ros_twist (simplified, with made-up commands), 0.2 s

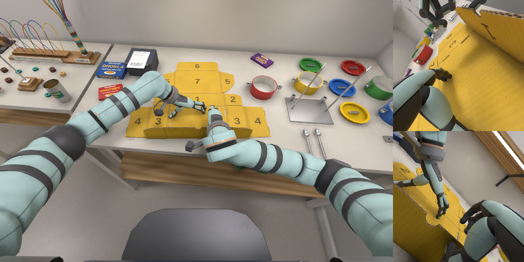R 450 -51 67, 35 -1 -94, 94 -5 35, 25, tips 14 13 90, 13 66 92, 6 37 62. L 534 38 -1, 1 0 -100, -19 98 0, 81, tips 12 28 92, 17 -107 92, 3 -111 90. Base. Head 0 52. Camera 119 1 551, 53 0 -85, 0 -100 0

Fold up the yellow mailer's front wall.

right_twist: {linear: {x: 0.057, y: -0.049, z: -0.020}, angular: {x: 0.00, y: 0.24, z: -0.41}}
right_gripper: {position: 0.023}
right_thumb: {thumb_x: 0.000, thumb_y: 0.000, thumb_z: 0.000}
right_index: {index_x: 0.000, index_y: 0.000, index_z: 0.000}
right_middle: {middle_x: 0.000, middle_y: 0.000, middle_z: 0.000}
left_twist: {linear: {x: 0.000, y: 0.000, z: 0.000}, angular: {x: 0.00, y: 0.00, z: 0.00}}
left_gripper: {position: 0.081}
left_thumb: {thumb_x: 0.000, thumb_y: 0.004, thumb_z: -0.005}
left_index: {index_x: 0.002, index_y: -0.002, index_z: -0.005}
left_middle: {middle_x: 0.000, middle_y: 0.000, middle_z: 0.000}
cmd_vel: {linear: {x: 0.000, y: 0.000}, angular: {z: 0.00}}
head: {pan: 0.00, tilt: 0.00}
